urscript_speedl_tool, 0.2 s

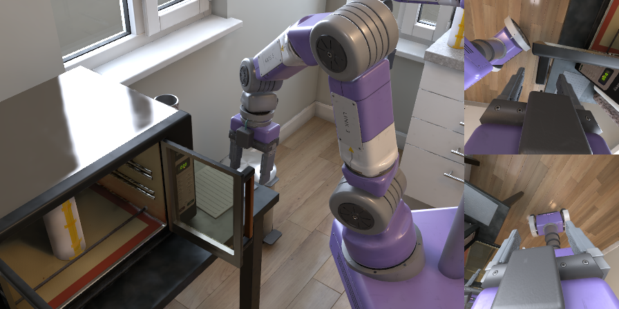R 334 623 1169, 0 100 0, 99 0 11, 94. L 38 706 883, -8 99 -11, -80 0 59, 67. Camera 980, 0 60 80, 100 0 0

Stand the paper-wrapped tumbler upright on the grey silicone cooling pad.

speedl(in_tool([0.000, 0.000, 0.000, 0.00, 0.00, 0.00]), a=5) # right
rq_move(0) # right
speedl(in_tool([0.016, 0.054, -0.143, -0.36, -0.02, 0.32]), a=5) # left
rq_move(0) # left
